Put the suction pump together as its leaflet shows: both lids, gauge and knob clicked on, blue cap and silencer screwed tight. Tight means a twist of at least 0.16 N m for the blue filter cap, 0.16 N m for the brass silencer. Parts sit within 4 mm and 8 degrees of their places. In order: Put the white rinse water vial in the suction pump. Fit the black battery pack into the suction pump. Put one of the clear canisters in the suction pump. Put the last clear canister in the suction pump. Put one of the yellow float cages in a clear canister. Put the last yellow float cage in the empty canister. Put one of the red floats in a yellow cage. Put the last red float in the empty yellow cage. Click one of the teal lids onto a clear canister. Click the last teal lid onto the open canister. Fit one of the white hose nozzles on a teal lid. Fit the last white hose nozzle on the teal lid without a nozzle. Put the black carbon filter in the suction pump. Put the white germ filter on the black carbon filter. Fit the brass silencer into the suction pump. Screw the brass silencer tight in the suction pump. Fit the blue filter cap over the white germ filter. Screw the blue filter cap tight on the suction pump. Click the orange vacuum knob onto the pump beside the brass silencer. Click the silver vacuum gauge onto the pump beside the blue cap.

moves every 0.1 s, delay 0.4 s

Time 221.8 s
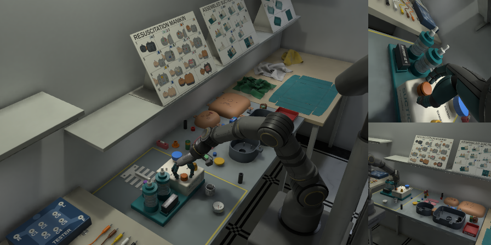C533 R496726501500600501400500501043t512511605i520567605m506567606e565637454

R508477495500494500500
R517481487500489500500
R529491478500483500500e528487498
R539504470499479500500
R547517465499477500500
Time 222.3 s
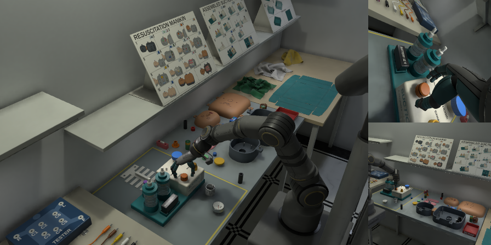C533 R496723501500600501400500500058t512504605i521575605m506575606e568635453

R551528464499477500500
R552535465499478499500
R550538468499480499500
R546539471499482499500
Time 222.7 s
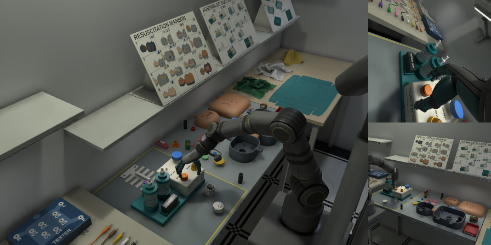C533 R505720494500600501402500483060t512503605i520575605m506576606e577631453

R538534476499486499500
R528527483
R518517490
R510509495
